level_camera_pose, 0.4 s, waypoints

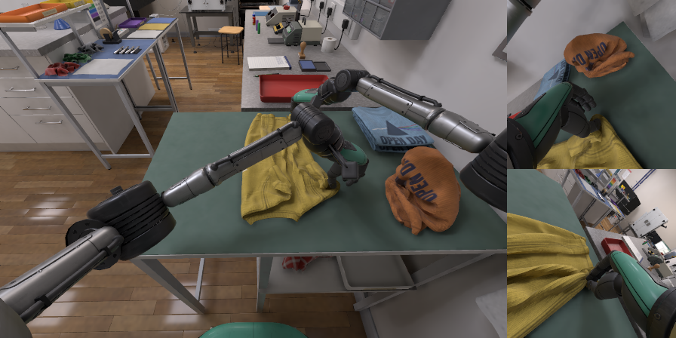R 148 395 579, -3 99 15, -65 -14 75, 0, tips 11 46 122, 17 56 126, 4 56 127, -13 48 122, -27 50 110. L 218 396 319, 6 100 2, -96 7 -27, 25, tips 15 -27 124, 21 -66 125, 4 -66 125, -12 -67 121, -27 -69 109. Base. Head 0 42. Camera 1325, 0 74 68, 100 0 0
R537599395497599515435486575000t500500500i500500500m500500500r500500500l500500500 L555599330506600502404507473025t500500500i500500500m500500500r500500500l500500500 B500500500 E500500

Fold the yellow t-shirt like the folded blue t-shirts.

Rt507523488i502481492m501488494 L549588330505600502406506468016t501490498i500504499m500502499r500505500l500505500 E500501
